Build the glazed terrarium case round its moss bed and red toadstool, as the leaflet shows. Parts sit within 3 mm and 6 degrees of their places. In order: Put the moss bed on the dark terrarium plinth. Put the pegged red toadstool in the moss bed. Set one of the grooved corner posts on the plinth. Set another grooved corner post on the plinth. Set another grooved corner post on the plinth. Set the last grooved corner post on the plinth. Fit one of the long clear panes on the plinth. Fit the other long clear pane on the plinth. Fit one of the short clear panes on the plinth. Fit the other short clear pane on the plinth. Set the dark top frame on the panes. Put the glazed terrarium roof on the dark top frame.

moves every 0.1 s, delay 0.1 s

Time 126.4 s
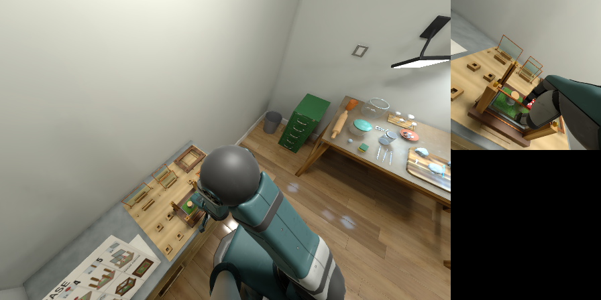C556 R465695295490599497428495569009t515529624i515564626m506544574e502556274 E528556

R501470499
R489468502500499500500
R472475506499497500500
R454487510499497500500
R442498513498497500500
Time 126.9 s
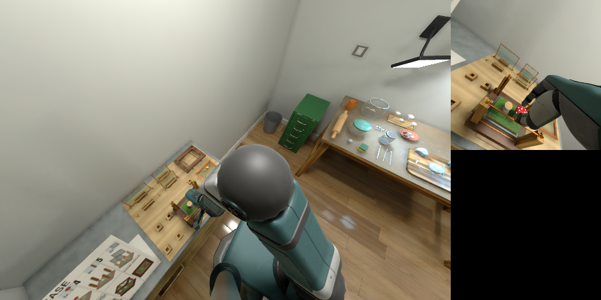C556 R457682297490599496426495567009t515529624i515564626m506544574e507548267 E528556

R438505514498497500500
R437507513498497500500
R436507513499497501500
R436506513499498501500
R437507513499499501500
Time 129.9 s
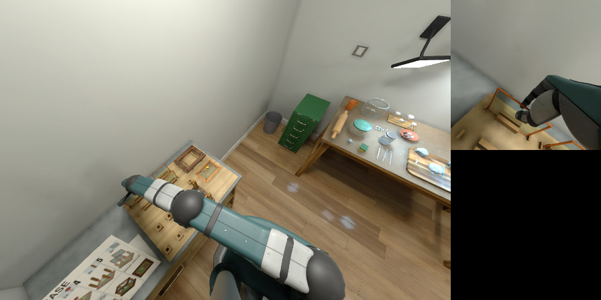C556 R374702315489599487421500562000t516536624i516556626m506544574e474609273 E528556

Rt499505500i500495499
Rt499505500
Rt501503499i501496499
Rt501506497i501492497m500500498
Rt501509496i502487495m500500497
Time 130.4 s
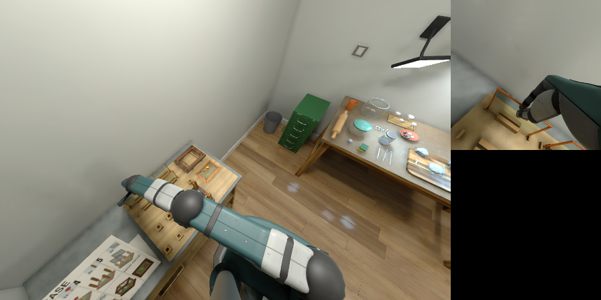C556 R374702315489599487421500562000t515538624i517552626m506544573e474609273 E528556

Rt501510496
R500499500t501511496i502490496m500500497
Rm500500497
Rm500500497
Rt501510497m500500497
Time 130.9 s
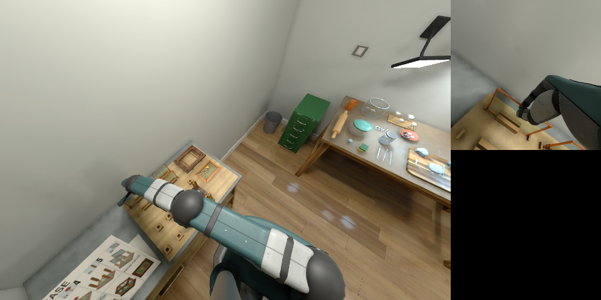C556 R374702315489599487421500562000t515539624i517552625m506544568e474609273 E528556

hold
Rm500500497
hold
Rm500500497
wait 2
R500489499m500501498
R502478499
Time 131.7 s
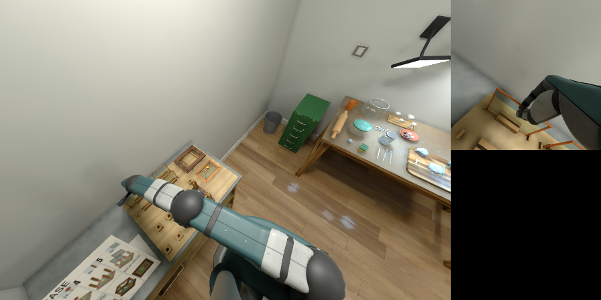C556 R374701315489599487421500562000t516538624i517551625m507544564e475608273 E528556

R508470496
R516469492
R531471485499500499500
R546473478
R554474475500500499500
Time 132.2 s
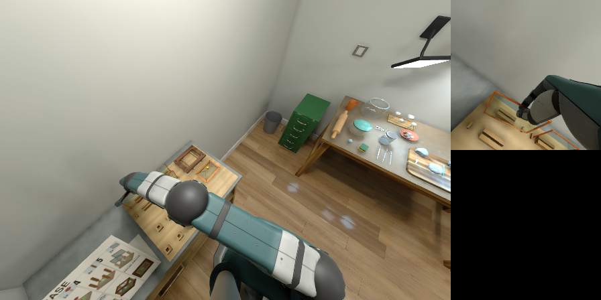C556 R389685308489599487421500562000t515539624i517551625m507545562e480582270 E528556

R555475475
R550477476
R545479479
R534484484
R523490489
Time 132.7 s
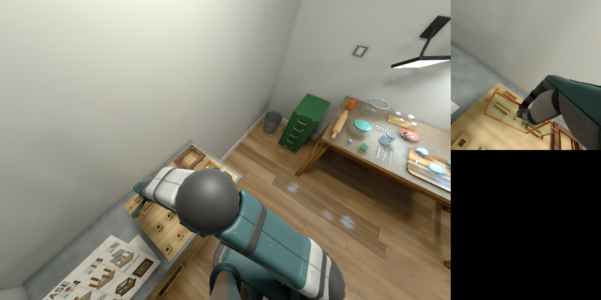C556 R411674298489599487421499562000t515539624i517551625m507545562e494558264 E528556

R511495494
hold
hold
R500500500t502510496
B501500499
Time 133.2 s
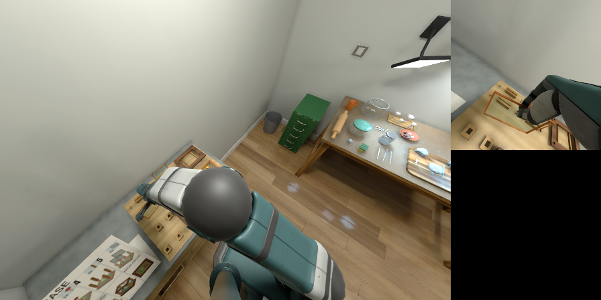C556 R414673296490599487421500562000t515539624i517551625m507545562e496555263 E528556

B504500489
B511500472
R501499502 B517499457
R502499503 B519499454
B515500464
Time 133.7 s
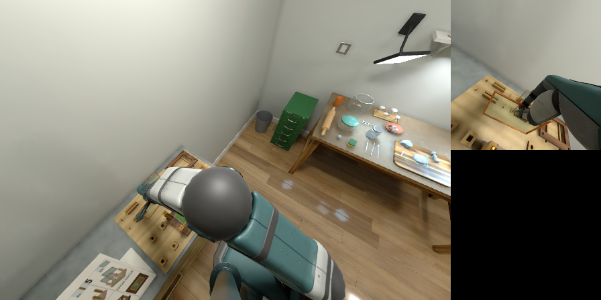C556 R414673297490599487421500562000t515539624i517551625m507545562e496555263 E528556

B507500483
R498500496
hold
hold
hold
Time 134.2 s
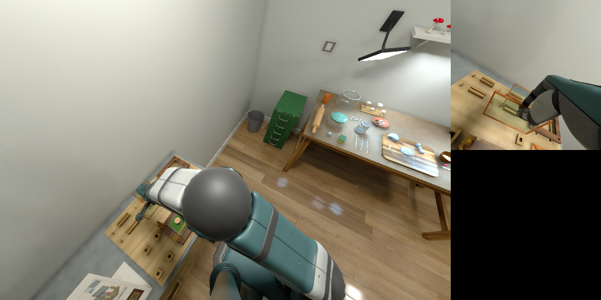C556 R414673297490599487421500562000t515539624i517551625m507545562e496556263 E528556

Rt503510497
hold
hold
hold
E501500
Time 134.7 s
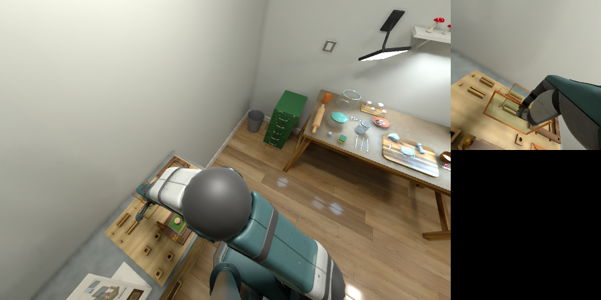C556 R414673296490599487421500562000t516538624i517551625m507545562e496556263 E528556

E514500
E541500
E576500
E608500
E630500
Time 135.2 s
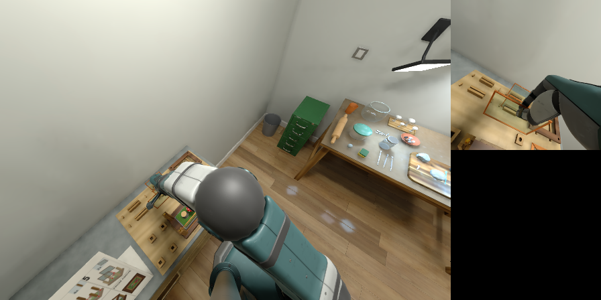C556 R439673320487599491445500584000t516538624i517551625m507545562e506556262 E547556

E639500
E634500
E614500
E583500
hold
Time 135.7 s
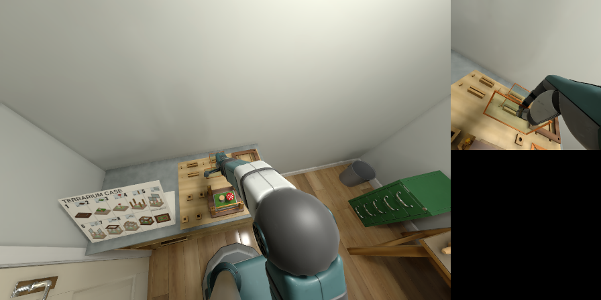C556 R502673338484599500504500600000t516538624i517551625m507545562e523556252 E582556

hold
hold
hold
hold
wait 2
R502492489501500500500
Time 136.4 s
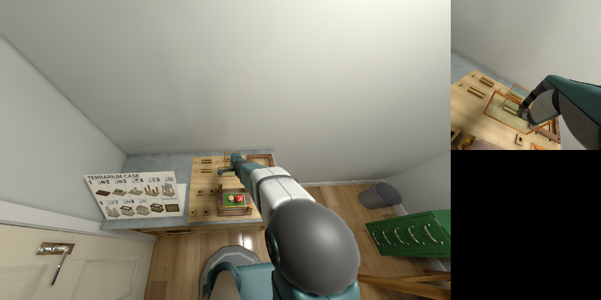C556 R507673338484599501508500600000t516538624i517551625m507545562e524556251 E585556

R505483477502500500500
R507475466503499499500
R508473463503499499500
R506486472
R503501485500500500500
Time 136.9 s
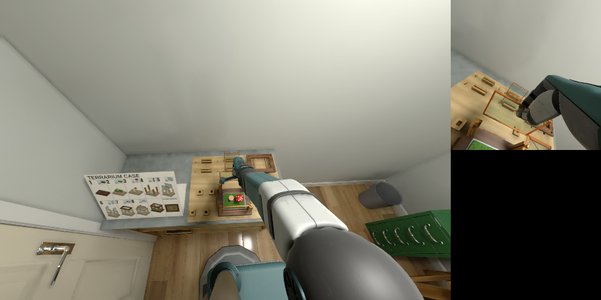C556 R510663325484599506507495600000t516538624i517551625m507545562e527544238 E585556

R500506495
hold
R500500499
hold
hold
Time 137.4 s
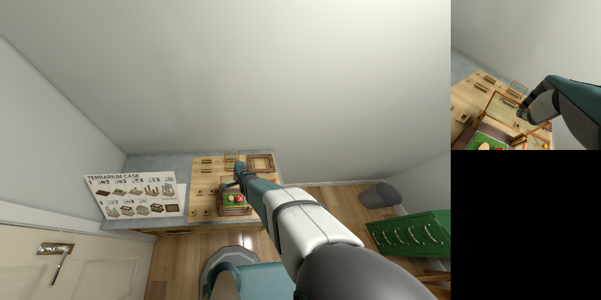C556 R510665322484599505508496600000t516538624i517551625m507545562e527544238 E585556

hold
hold
hold
R501501500501500500500
R502502501
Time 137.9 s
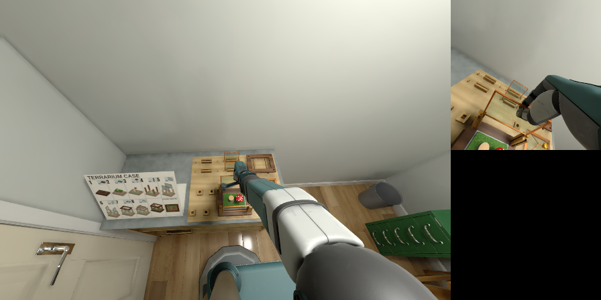C556 R510665322484599505508496600000t516538624i517551625m507545562e527544238 E585556

R502502500501501500500
R501501500
R500503500
R500505500
R500505500
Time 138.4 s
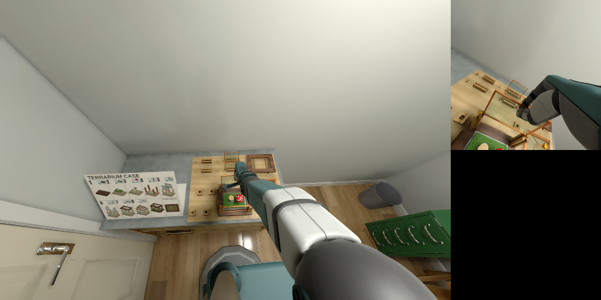C556 R511667322484599507508495600000t516538624i517551625m507545562e527545239 E585556

R500504500
R500504499
R500504499
R500503500500500500500
R500502500
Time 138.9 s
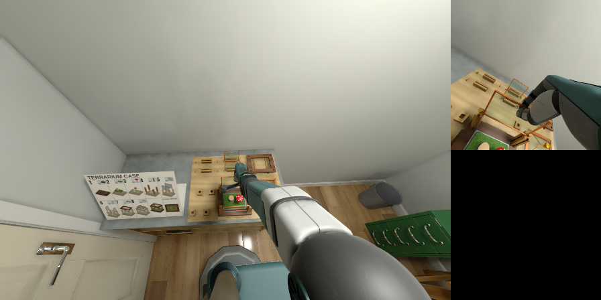C556 R511669322484599507508495600000t516538624i517551625m507545562e526546241 E585556

R500503500
R500504499
R500503500
R500503500
hold
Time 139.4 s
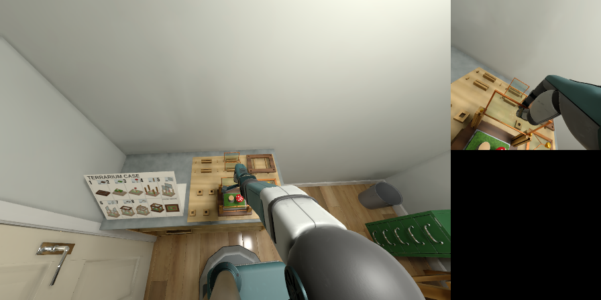C556 R511671322484599507508495600000t516538624i517551625m507545562e526547242 E585556

hold
hold
hold
hold
R500504499
R499508499t503511497i501491497
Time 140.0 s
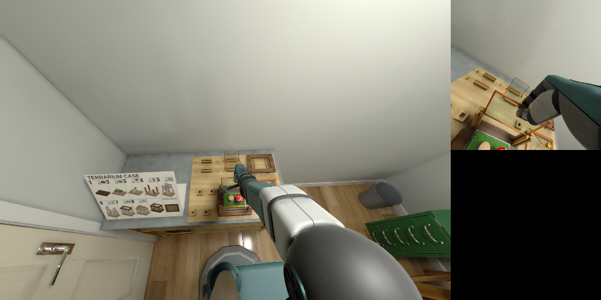C556 R511672322484599507508495600000t516538624i517551625m507545562e526548243 E585556

R499513500
R500517500501499500500
R500522499
R500525499
R500525500500500500500
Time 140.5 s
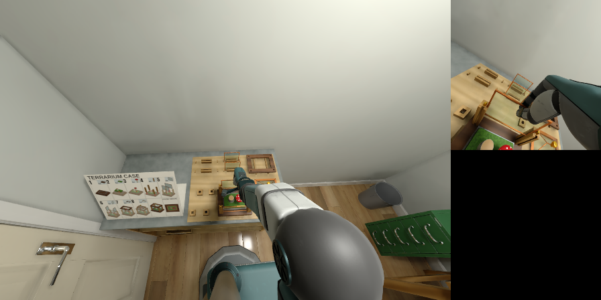C556 R511682322484599507507494600000t516539624i517552626m507545562e525554249 E585556

R500525500
R500523500
R500520500
R501517499
R501513499
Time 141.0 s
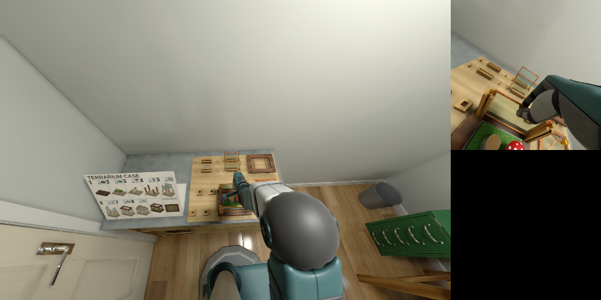C556 R511694322485599507507494600000t516539624i517552626m507545562e524562257 E585556

R500509500
R500506500
hold
hold
hold
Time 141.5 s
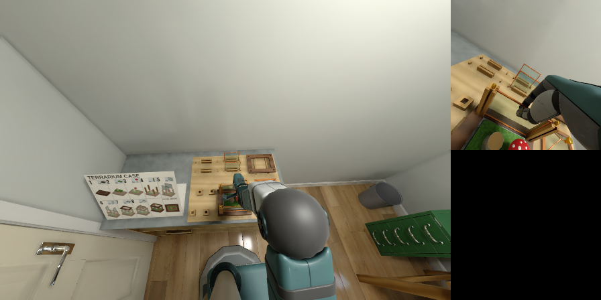C556 R511696322484599507507494600000t516539624i517552626m507545562e524564258 E585556

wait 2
Rt502505498i501495498
Rt500501500i500499500
Rt500498500i500502500
Rt500496500i499504500
Rt500489500i499512499m500499503
Rt500488500i498516499m500499507
Rt500492500i499513498m500499509
R500500500t499499500i499505499
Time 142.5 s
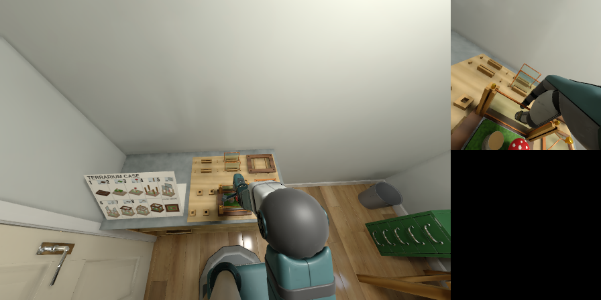C556 R511696322484599507507494600010t516528624i515564625m507544567e524564258 E585556

Ri500499500m500501503
Rm500500502
Rt500501500m500500502
hold
Rm500500502
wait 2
R500495500
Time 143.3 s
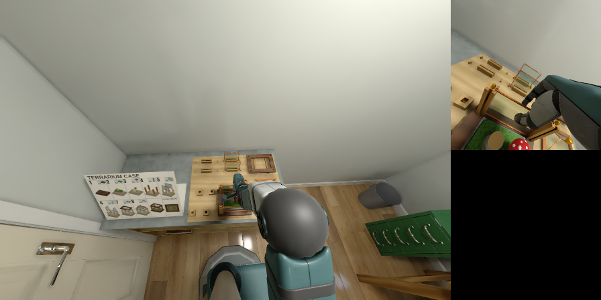C556 R511696322484599507507494600010t515529624i515565625m507544574e524564258 E585556

R500488500
R501477501
R503471506500499499500
R510482525499497496500
R517499546498496492500
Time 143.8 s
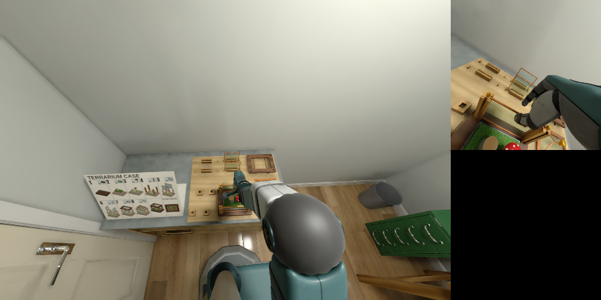C556 R513687327487599507506494600010t515529624i515565625m507544574e526559255 E585556

R521509558497494491500
R523510560498494491500
R522508554498494492500
R520508548498494492500
R516507538499495494500
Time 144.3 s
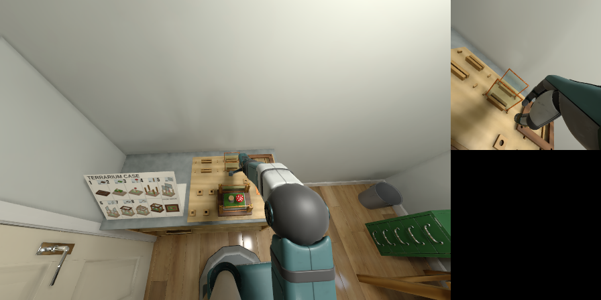C556 R524691356502600501494500600010t515529624i515565625m507544574e530575266 E585556

R511505526500497496500
R506501513
R502500504501499499500
hold
hold
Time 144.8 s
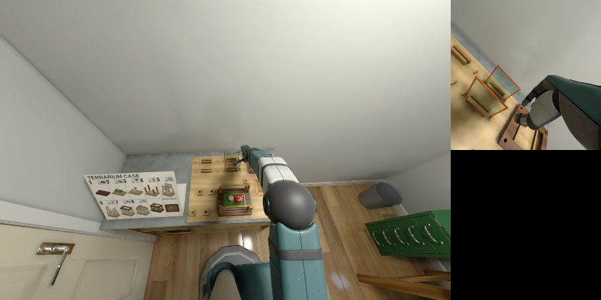C556 R527693363506600500491500600010t515529624i515565625m507544574e531581269 E585556

hold
hold
B496500499
B483500497
B467500493
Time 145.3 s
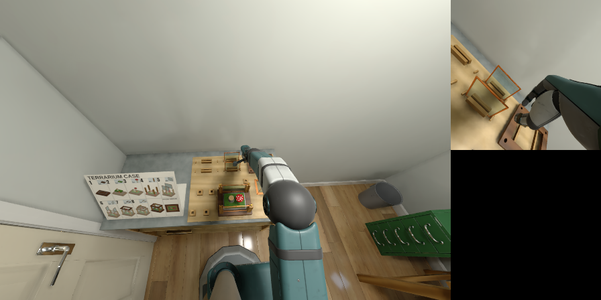C556 R526693363506600501491500600010t515529624i515565625m507544574e530581268 E585556

R497499499 B455500491
B454500491
B460500492
B474500495
hold
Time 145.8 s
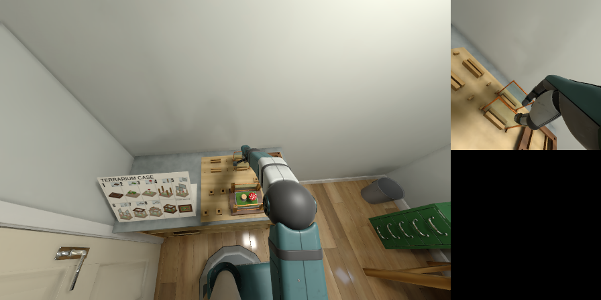C556 R528693363506600501491500600010t515529624i515565625m507544574e532581268 E585556

hold
hold
hold
hold
hold
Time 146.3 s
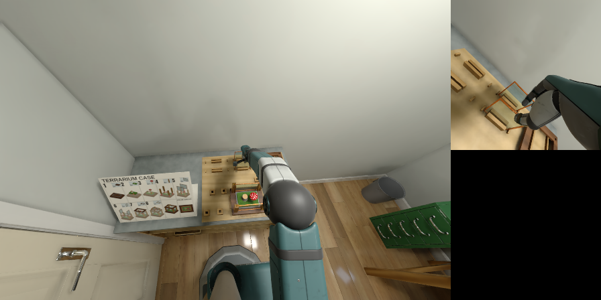C556 R527693363506600501491500600010t515529624i515565625m507544574e532581268 E585556

hold
hold
hold
hold
hold
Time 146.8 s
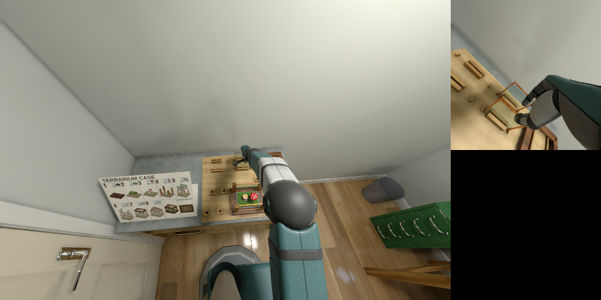C556 R527693363506600501491500600010t515529624i515565625m507544574e531581268 E585556

hold
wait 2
R500511500
R500522500
R500524500
R500518500
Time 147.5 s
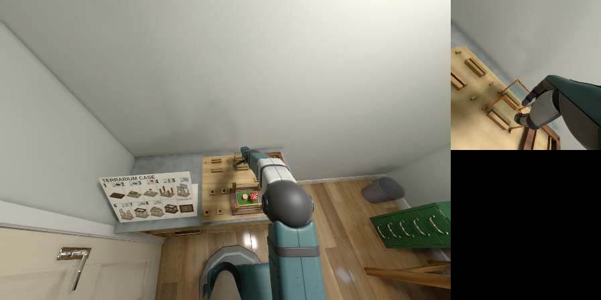C556 R527700363506600500491500600010t515529624i515565625m507544574e531586270 E585556

R500509499
R500503499
hold
Rt500505500i500496500
hold
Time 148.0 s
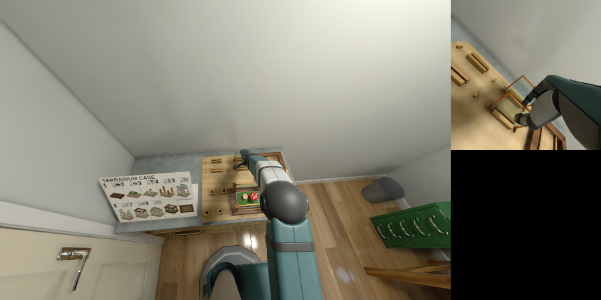C556 R527702363506600501491500600010t515529624i515565625m507544574e531588271 E585556

hold
Rt500504500i500496500
Rt500504500i500496500
Rt500504500
Rt500504500i501496500
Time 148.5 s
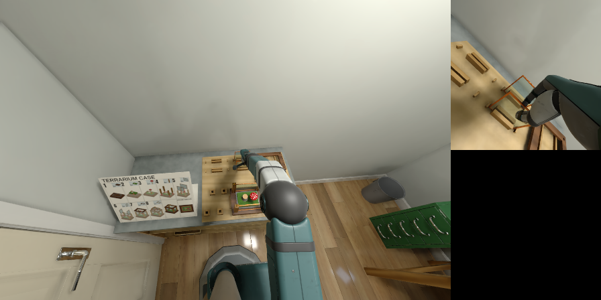C556 R527702363506600501491500600000t515536624i516559625m507544574e531588271 E585556

Rt500504500i501496500
Rt500504500i501496500
Rt500505500i500496500
Rt500502499i500498499
Rt500505498i500494498m500500499
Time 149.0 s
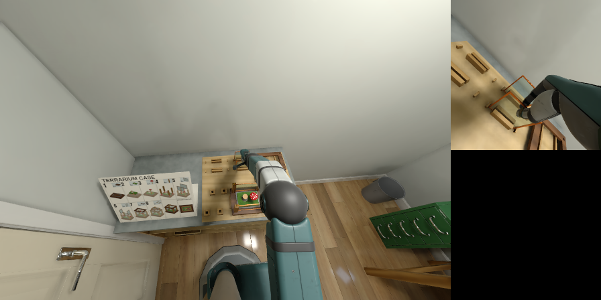C556 R527702363506600501491500600000t515540625i516555626m507544574e531588271 E585556

Rt501509496i502491496m500500497
Rt501510496i502490496
Rt501511496i502490496m500500497
Rm500500497
Rt501510497m500500497
Rm500500497
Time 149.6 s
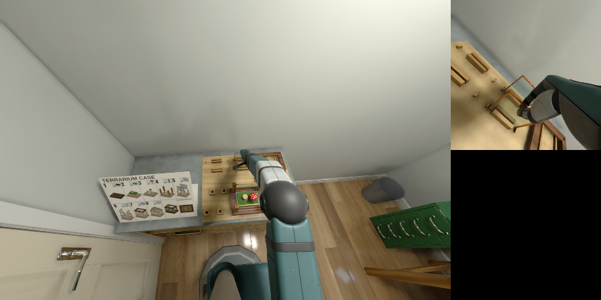C556 R527702363506600501491500600000t515541624i517554625m507544570e531588271 E585556

hold
R500498500m500500497
R500489500
R500479500
R500468499m500500497
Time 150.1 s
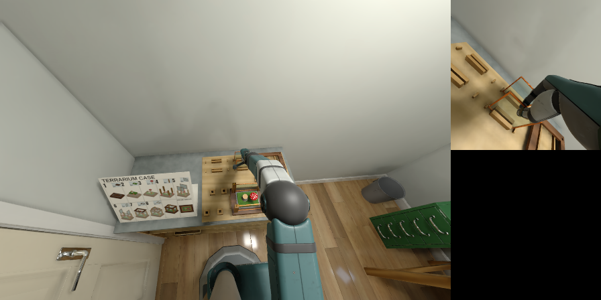C556 R527698363506600501491500600000t515541624i517554625m507544566e531585270 E585556

R500461499
R500455500
R500452502m500501499
R501451505
R501453508
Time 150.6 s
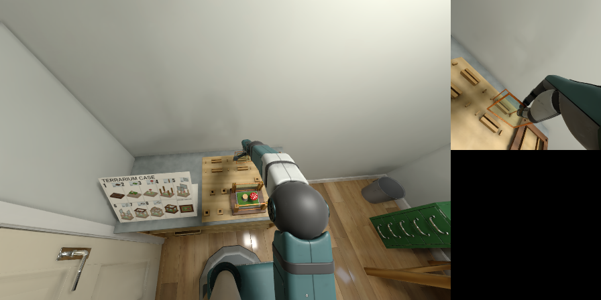C556 R527675364506600501491500600000t515541624i517554625m507545563e531571263 E585556

R501462509
R501473507
R501486504
R500495501
hold
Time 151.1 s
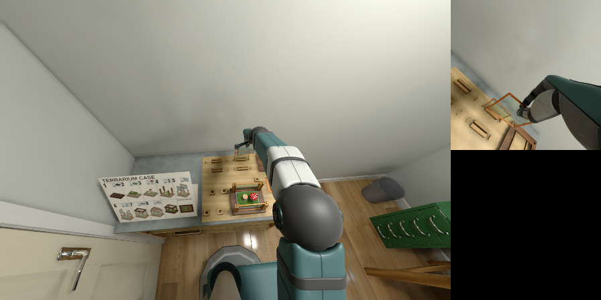C556 R527662367506600501491500600000t515541624i517554625m507545563e532567261 E585556

hold
hold
hold
R500501500
hold
hold
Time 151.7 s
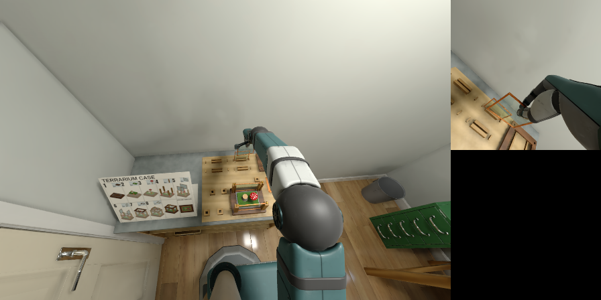C556 R527663367506600501491500600000t515541624i517554625m507545563e532567261 E585556

hold
B502500500
B508500501
B518500503
B528500504
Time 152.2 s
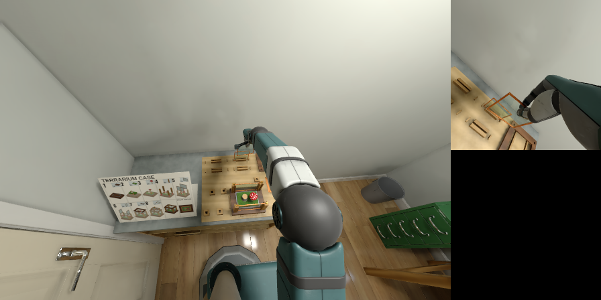C556 R528663367506600501491500600000t515541624i517554625m507545563e534567261 E585556

R503500500 B537500506
B544500507
B552501509
B558501509
B563501508
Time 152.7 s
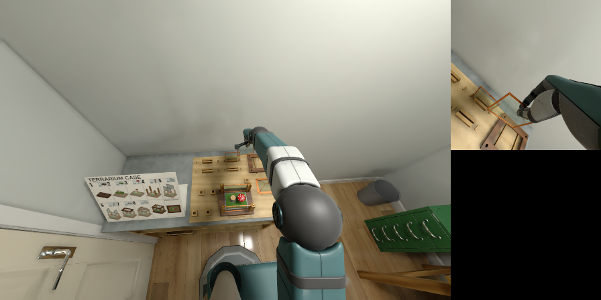C556 R528663367506600501491500600000t515541624i517554625m507545563e535567261 E585556

B567501507
B569501508
B570501507
B570500507
B569500507
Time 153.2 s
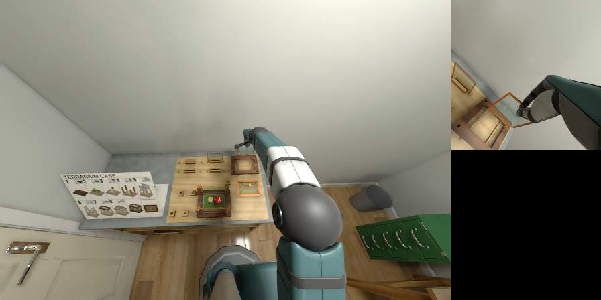C556 R527663367506600501491500600000t515541624i517554625m507545563e535567261 E585556

B566501509
B562501509
B557500506
B551500505
B543500506
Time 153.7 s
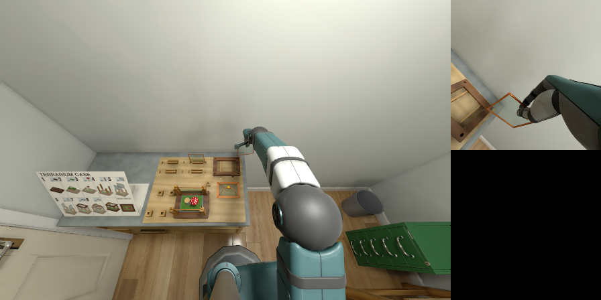C556 R527663367506600501491500600000t515541624i517554625m507545563e534567261 E585556

B535500505
B526500503
B516500503
B507500501
B503500503
